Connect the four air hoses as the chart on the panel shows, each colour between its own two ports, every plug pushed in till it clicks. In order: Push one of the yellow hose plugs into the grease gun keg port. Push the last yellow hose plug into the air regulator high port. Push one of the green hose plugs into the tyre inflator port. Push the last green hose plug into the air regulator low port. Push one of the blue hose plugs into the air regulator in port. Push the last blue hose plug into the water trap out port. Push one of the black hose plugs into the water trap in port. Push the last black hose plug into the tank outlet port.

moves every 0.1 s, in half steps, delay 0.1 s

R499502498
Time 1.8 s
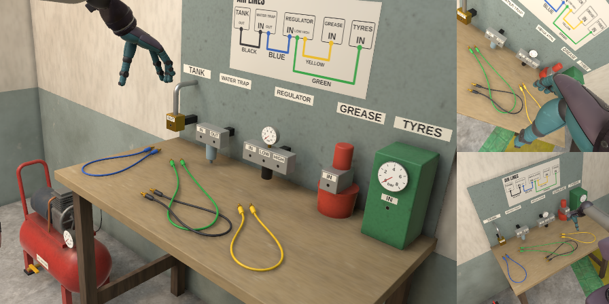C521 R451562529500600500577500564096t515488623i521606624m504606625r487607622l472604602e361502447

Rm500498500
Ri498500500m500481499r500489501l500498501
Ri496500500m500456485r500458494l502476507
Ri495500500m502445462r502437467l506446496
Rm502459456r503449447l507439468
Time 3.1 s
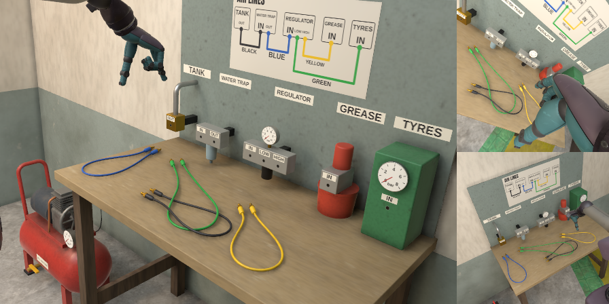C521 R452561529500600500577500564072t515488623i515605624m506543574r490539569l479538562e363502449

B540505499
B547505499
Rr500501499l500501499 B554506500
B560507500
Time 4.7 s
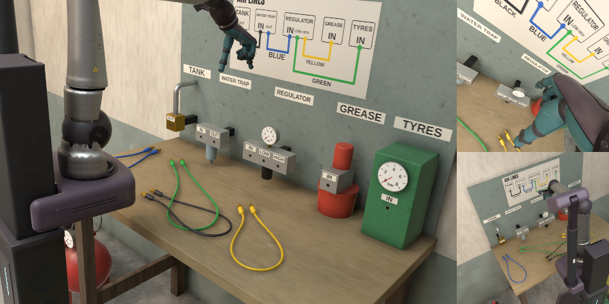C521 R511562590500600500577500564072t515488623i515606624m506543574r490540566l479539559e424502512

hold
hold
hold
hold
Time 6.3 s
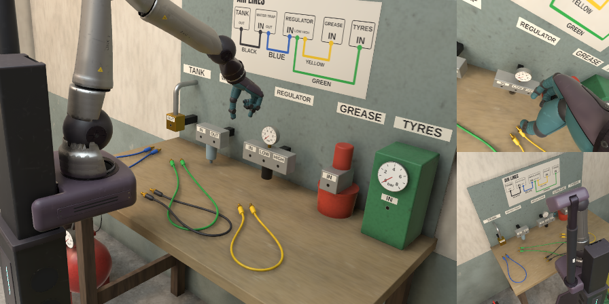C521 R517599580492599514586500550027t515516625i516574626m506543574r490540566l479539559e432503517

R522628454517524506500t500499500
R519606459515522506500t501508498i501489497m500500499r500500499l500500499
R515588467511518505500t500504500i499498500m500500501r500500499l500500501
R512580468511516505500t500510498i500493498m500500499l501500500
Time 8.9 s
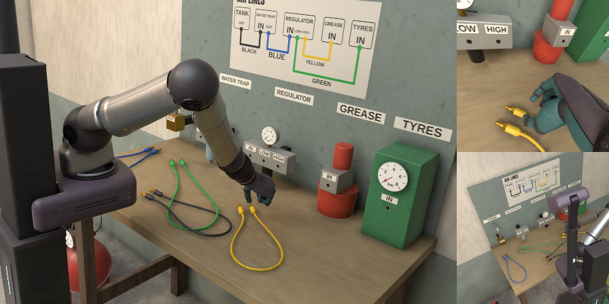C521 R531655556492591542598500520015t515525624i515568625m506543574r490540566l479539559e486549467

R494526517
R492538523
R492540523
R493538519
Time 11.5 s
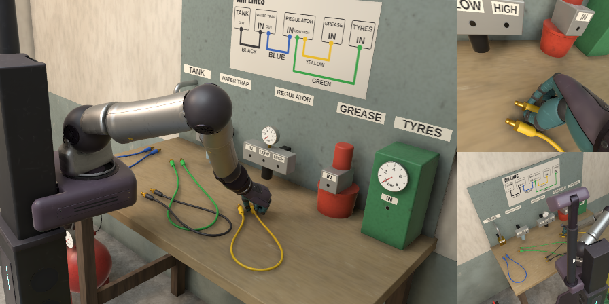C521 R529666562492591542598500519002t516534624i519559625m506543572r490540564l479540557e493562469

Rt502517494i497483493m500500497r500500497l501501498
Rt503520493i498480491m500500497r500500497l501501498
Rt504522492i502478491m500500497l500500498
Rm500500497r500501497l500500498
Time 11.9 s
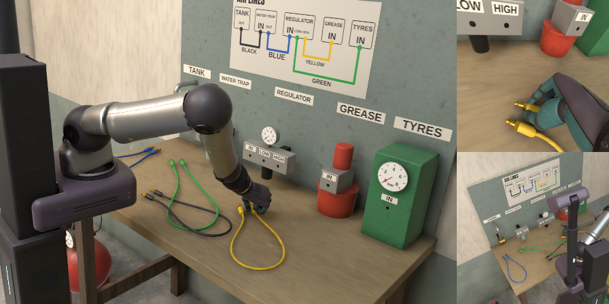C521 R529666562492591542598500519002t515534624i516559625m506543568r490540560l479540554e493562469

Rm500500497l500500498
Rt502515495i502485494m500500497
Rt501510497i501490497m500501498r500501498l500501499
R498492500l500501499
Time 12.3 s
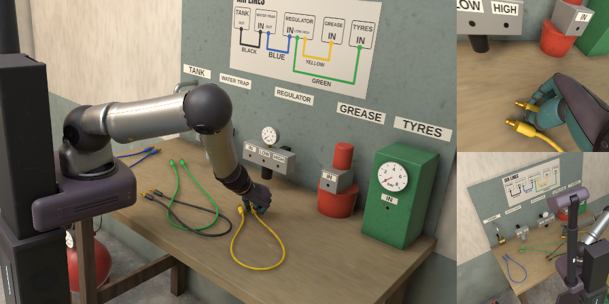C521 R530666562492591542598500519002t516534624i516559625m506544564r490541557l479540552e493562469

R500480500t502511497i502489496m500501499r499501499
R503466497500506500500t502510497i502489496r499502499l500501499e487468503
R510452492500512500500e482452508
R523440483498522500500t501510497e478438515
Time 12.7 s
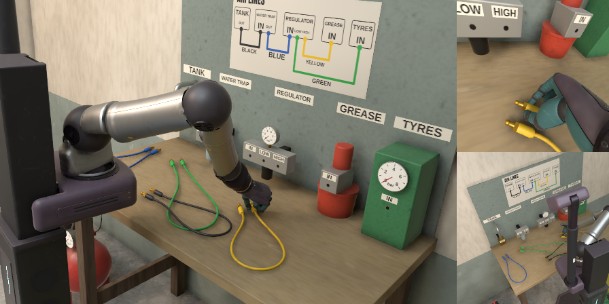C521 R530664562492591542598500518004t517533624i516559625m506545563r490542556l478542551e493559469

R540434471496532499500i501490497
R554434464496544501500
R564442459496556501500
R571448454494566500500e489444551
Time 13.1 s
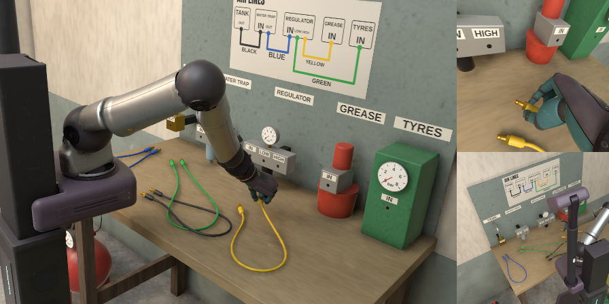C521 R537653558500591541600500499004t517533624i516559625m506545563r490543556l478542551e488546474

R576454451494572500500e495458552
R584456447493574502500t500512496i502487495e501468554
R590456445493574502500t501515495i503485494e505478553
R591458449493568502500t501517494i503483493e512492549
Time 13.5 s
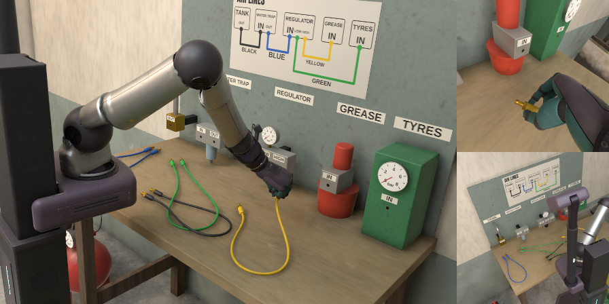C521 R548647551513592536594501466004t517533624i516559625m506545563r490543556l478542551e487541480

R586464460493560502500t501520493i503482493
R578474478495544503500t501522492i503480492
R568484499498528501500i504479491
R560492515t501515495i502485494
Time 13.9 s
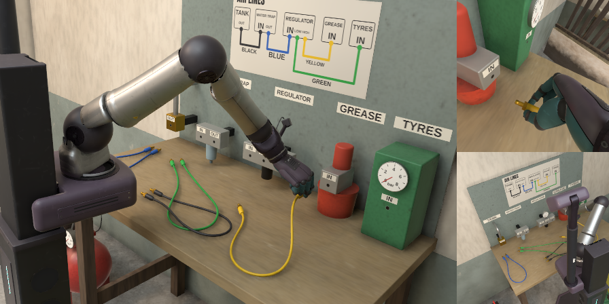C521 R565641544523594527576500435003t516534624i516559625m506545563r490543556l478542551e491541488

R549498525t501509497i502490497
R535502525
R520500519t501510497
hold
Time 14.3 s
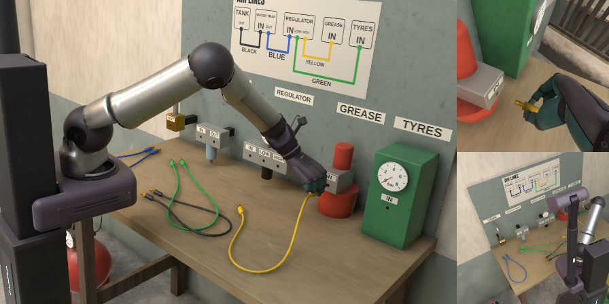C521 R572641547523594526573500432004t516533624i516559625m506545563r490543556l478542551e494544492

hold
hold
hold
R504498507
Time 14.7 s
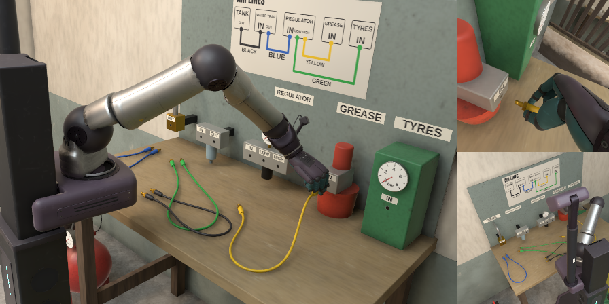C521 R573641548524594526573500432004t516533624i516559625m506545563r490543556l478542551e494545493

R513496516500498498500
R517496521
R517496521
R516498518
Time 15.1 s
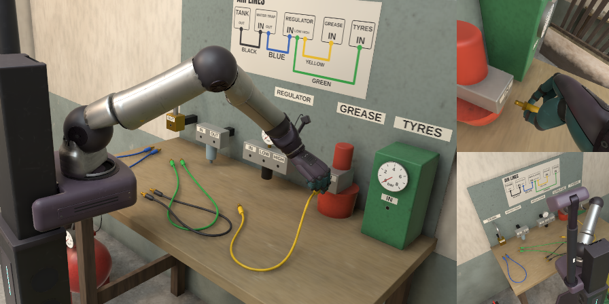C521 R576641550524594526574500432004t516533624i516559625m506545563r490543556l478542551e495546494

R512498518
R513498516
R511498513
R511498513
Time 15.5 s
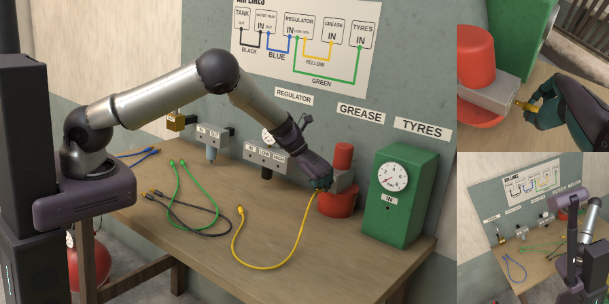C521 R578641553524594526574500432004t516533624i516559625m506545563r490543556l478542551e497548496

R511498513
hold
hold
Rt502512496i501487495
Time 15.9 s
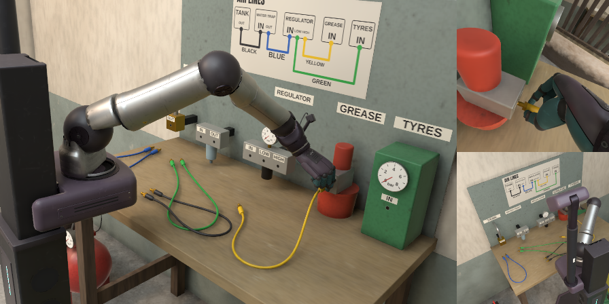C521 R580641555524594526574500432004t516533624i516559625m506545563r490543556l478542551e498549498

R499498504t503514495i502485494
Rt504517495i503483494
Rt504519494i504481493
Rt504524491i504476490
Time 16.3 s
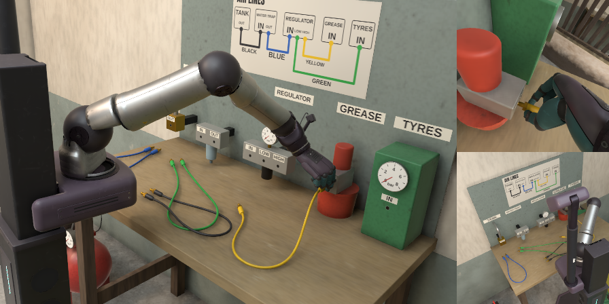C521 R580641555524594526574500432003t516534624i516559625m506545563r490543556l478542551e498549498

R502498509t505528488i505471485
R502498515t504529488i503469484
R506498518t505529487
R506498518i506470485
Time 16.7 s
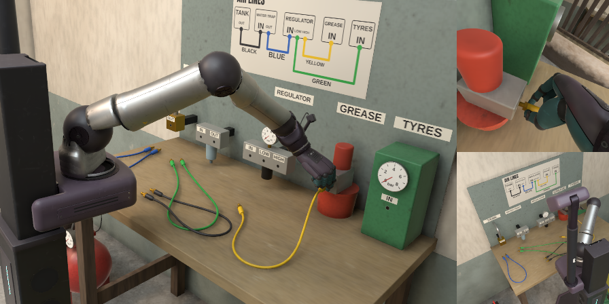C521 R580641556524594526574500432002t516534624i516559625m506545563r490543556l478542551e498550499

R506498518
R505498520
R507498520
R507498522502498499500
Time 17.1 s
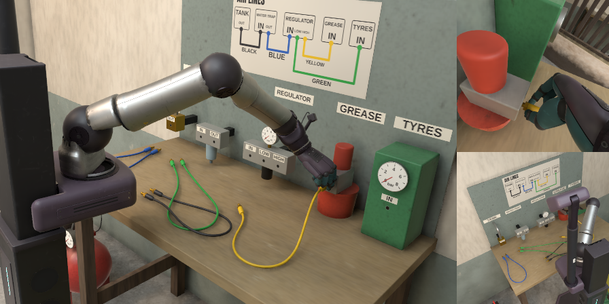C521 R581641557524594525573500432002t515535624i516559625m506545563r490543556l478542551e499551500

R508500525
R508500525
R507500522
R505500522t504529487i506470485
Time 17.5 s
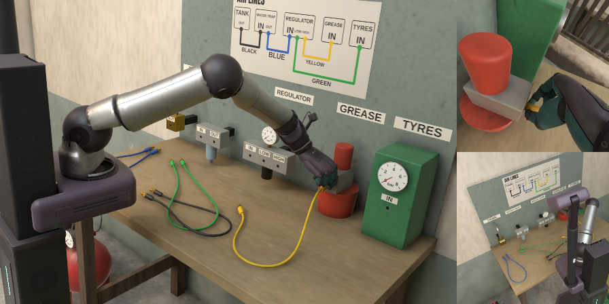C521 R582641558524594525573500432002t514535624i516559625m506545563r490543556l478542551e499551501

R505500522
R505500522
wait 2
R501500513e503508497
R499500506
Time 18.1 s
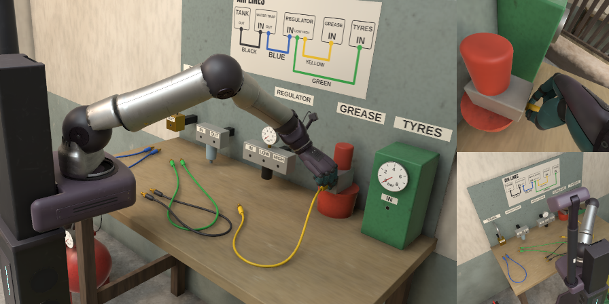C521 R582641558524594525573500431002t513536624i515560626m506545563r490543556l478542551e499552502

R498498501
R496498499
R497498497
R495498497
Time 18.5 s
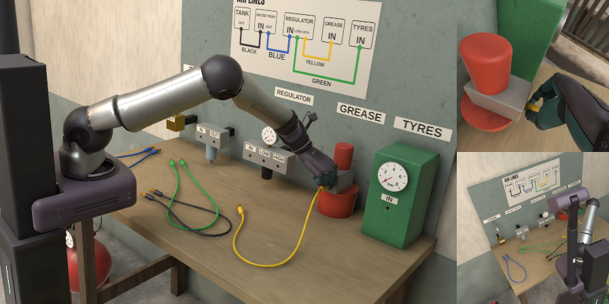C521 R582641558524593526574500432002t514536624i516560626m506545563r490543556l478542551e499551500

hold
hold
hold
Rt502522491i504476490
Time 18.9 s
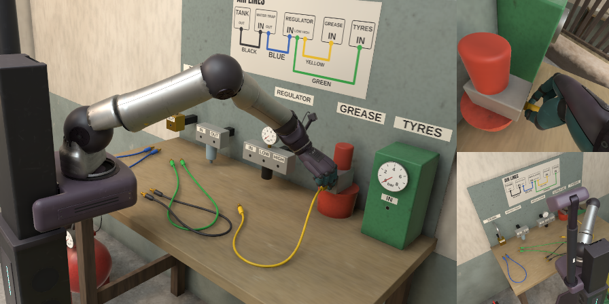C521 R582641558524593527574500433002t515536624i516560626m506545563r490543556l478542551e499551499

Rt500514495i502484494m500501499
Rt500515495i502484494
Rt500518493i502480492
Rt501522492i504477491m500500501
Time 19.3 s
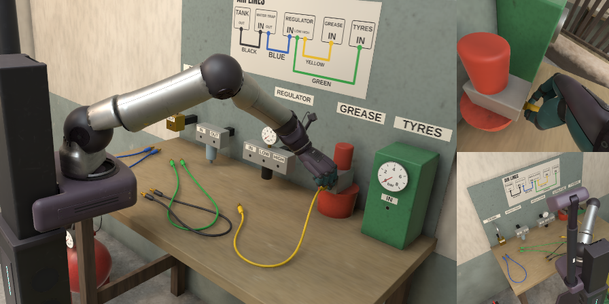C521 R582641557524593527574500433003t515535624i516560626m506545562r490543556l478542551e499551499

Rt500519493i502480492
Rt500521492i502477491
Rt501524490i504475489
R497498497t502527488i506472487
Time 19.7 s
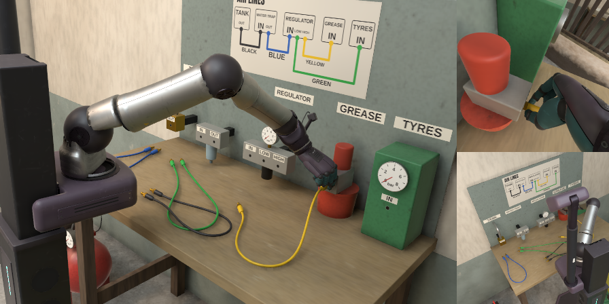C521 R582641557524593527574500433003t515535624i515560626m506545563r490543556l478542551e499551499

Rt502530487i506469485
hold
hold
hold
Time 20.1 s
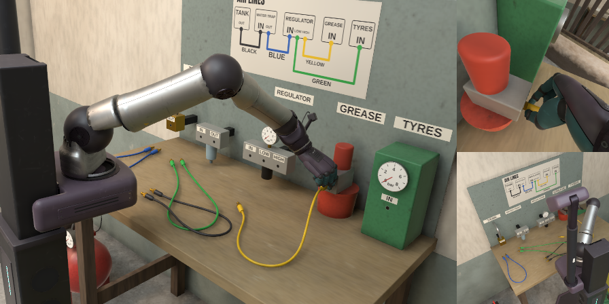C521 R582640557524593527574500433002t515536624i516560626m506545563r490543556l478542551e498551499

hold
hold
hold
hold
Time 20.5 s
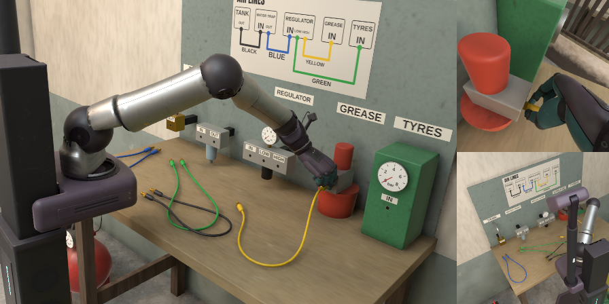C521 R582640557524593527574500433002t515536624i516560626m506545563r490543556l478542551e498551499

hold
hold
hold
hold
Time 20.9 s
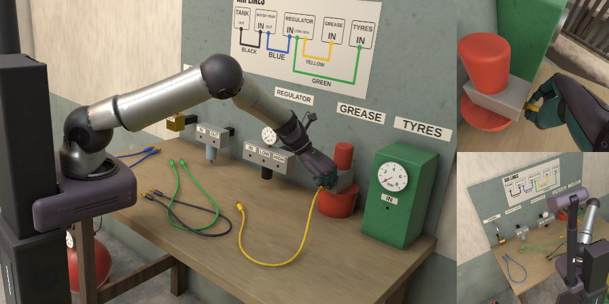C521 R582640557524593527574500433002t515536624i516560626m506545563r490543556l478542551e498551499

hold
Rt501529486
hold
hold
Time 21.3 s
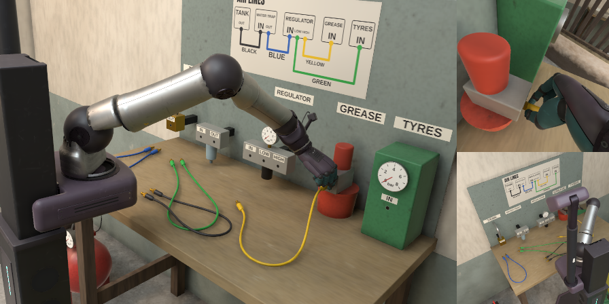C521 R582640557524593527574500433002t515536624i516560626m506545563r490543556l478542551e498551499

hold
hold
hold
hold
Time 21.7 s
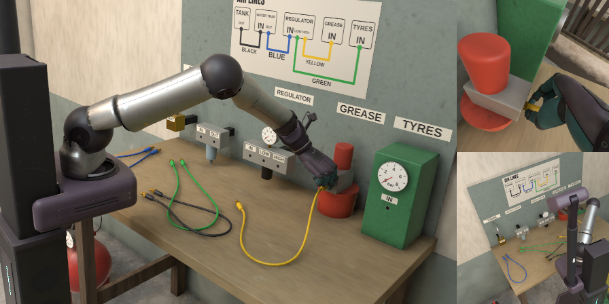C521 R582641557524593527574500433002t515536624i516560626m506545563r490543556l478542551e499551499

Rt500517494i503482493
Rt500502500i500498500
Rt500498500i500502500
Rt500496500i500504500
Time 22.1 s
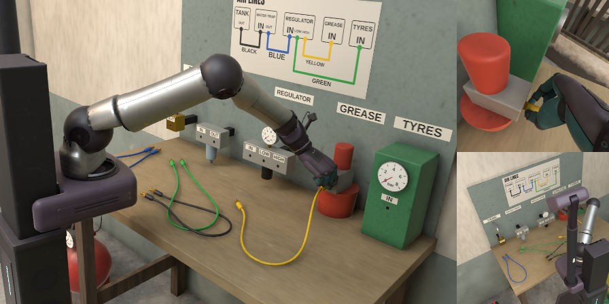C521 R582640557524593527574500433003t515535624i516561626m506545563r490543556l478542551e498551499

Rt500491499i500508499m500500502r500499502l500499501
Rt500491499i499508499m500498504r500498504l500498504
Rt500494500i499504500m500498508l501497504
Rt500498501m500498508r500499506l501498505
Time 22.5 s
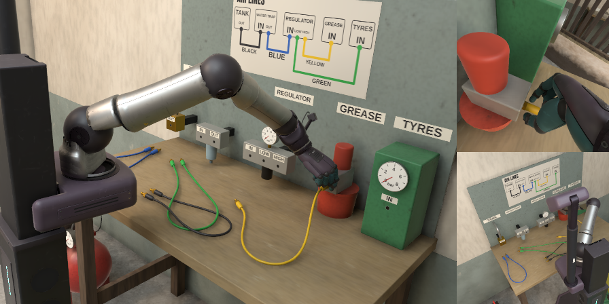C521 R581640557524593527574500433015t515527624i516568625m506545565r490542557l478541552e498551499

Ri500499500m500500503l501500503
Rm500500502r500500504l500500503
Rm500500502l500500503
Rm500500502r500500502l500500502
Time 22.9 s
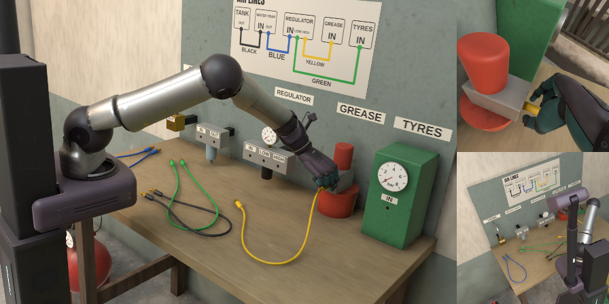C521 R581641557524593527574500433016t515525625i515569625m506543571r490541563l479539557e498551499

Rm500500502r500500502
Rm500501502l501500501
hold
hold
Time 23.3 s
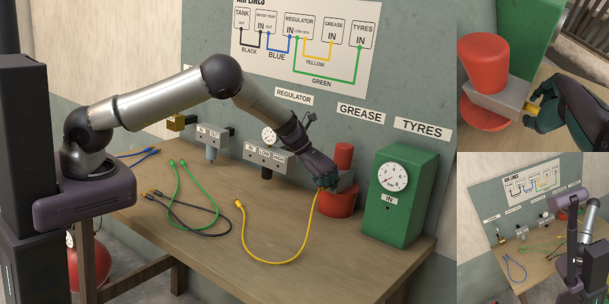C521 R581640557524593527574500433016t515525625i515569625m507543574r490541566l478539559e498551499

hold
hold
hold
hold
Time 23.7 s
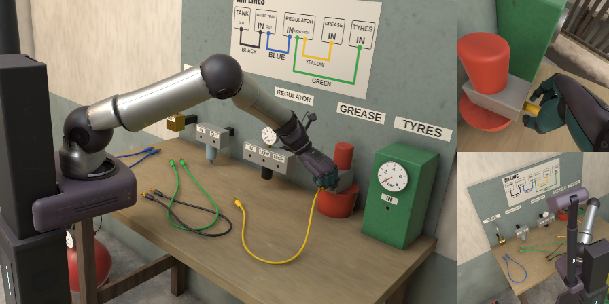C521 R581640557524593527574500433016t515525625i515569625m507544574r490541566l479539560e498551499

hold
hold
hold
hold
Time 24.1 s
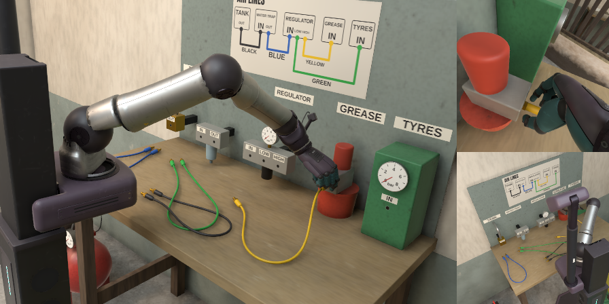C521 R581640557524593527574500433016t515525625i515569625m507544574r490541566l479539560e498551499

hold
hold
hold
hold
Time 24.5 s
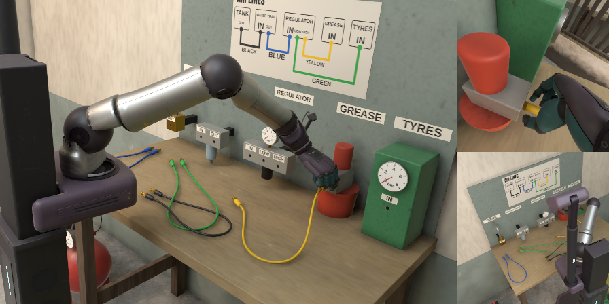C521 R581640557524593527574500433016t515525625i515569625m507544574r490541566l479539560e498551499

hold
hold
hold
hold
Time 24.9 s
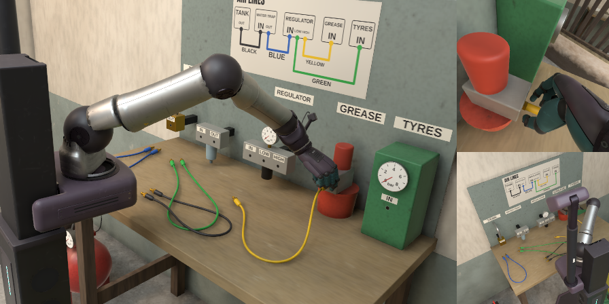C521 R581640557524593527574500433016t515525625i515569625m507544574r490541566l479539560e498551499

hold
hold
hold
hold
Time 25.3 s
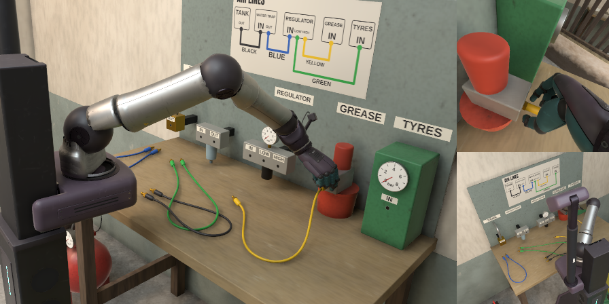C521 R581640557524593527574500433016t515525625i515569625m507544574r490541566l479539560e498551499

hold
hold
hold
hold
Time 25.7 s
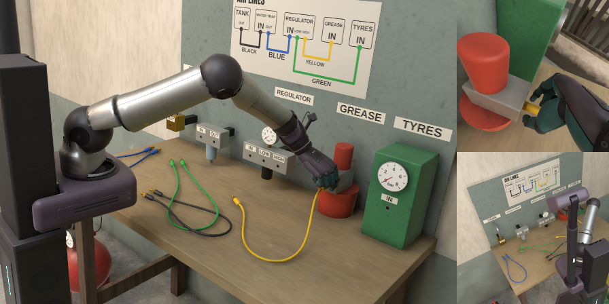C521 R581640557524593527574500433016t515525625i515569625m507544574r490541566l479539560e498551499

hold
hold
hold
hold
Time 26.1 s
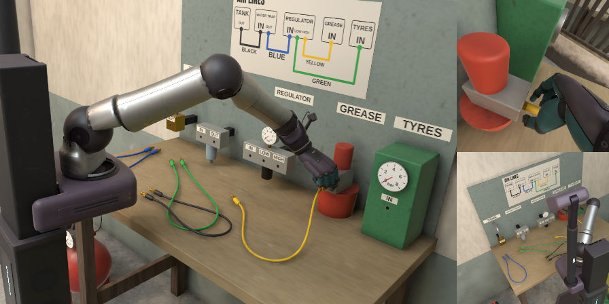C521 R581640557524593527574500433016t515525625i515569625m507544574r490541566l479539560e498551499

hold
hold
hold
hold
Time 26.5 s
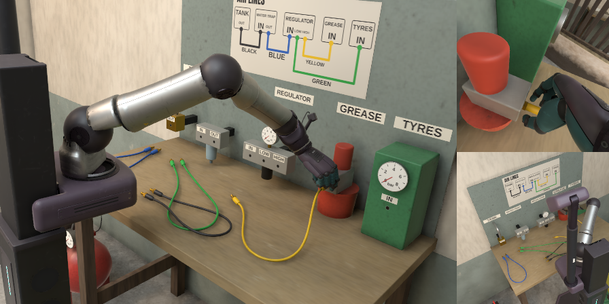C521 R581640557524593527574500433016t515525625i515569625m507544574r490541566l479539560e498551499

hold
hold
hold
hold
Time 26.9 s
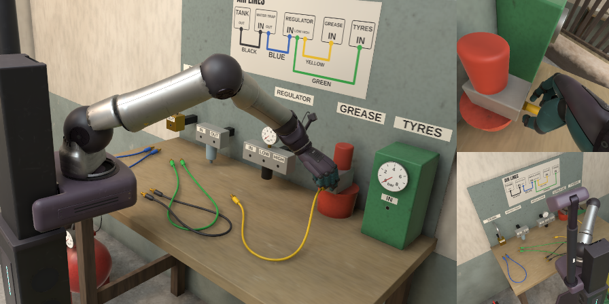C521 R581640557524593527574500433016t515525625i515569625m507544574r490541566l479539560e498551499

hold
hold
hold
hold
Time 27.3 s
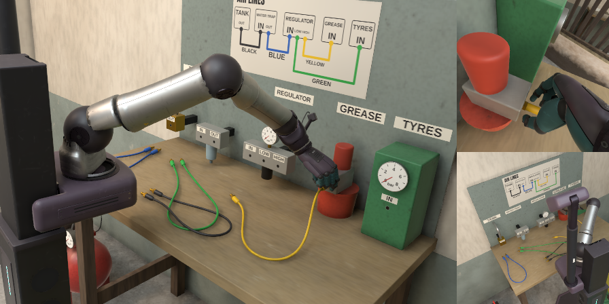C521 R581640557524593527574500433016t515525625i515569625m507544574r490541566l479539560e498551499

hold
hold
hold
hold
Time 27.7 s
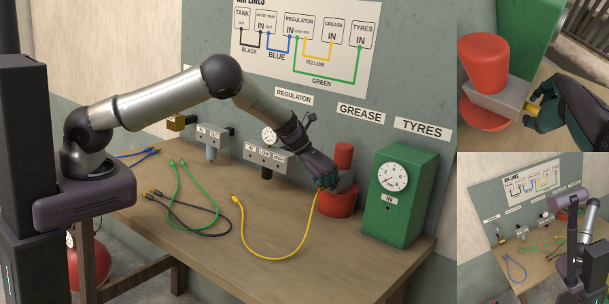C521 R581640557524593527574500433016t515525625i515569625m507544574r490541566l479539560e498551499

hold
hold
hold
hold
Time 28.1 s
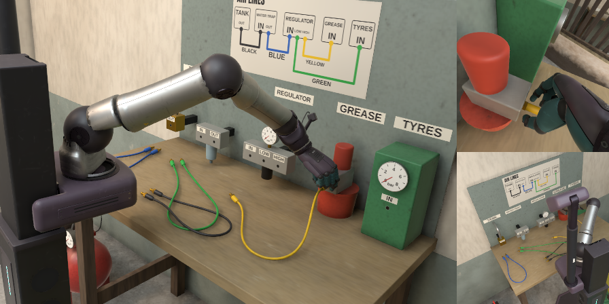C521 R581640557524593527574500433016t515525625i515569625m507544574r490541566l479539560e498551499

hold
hold
hold
hold
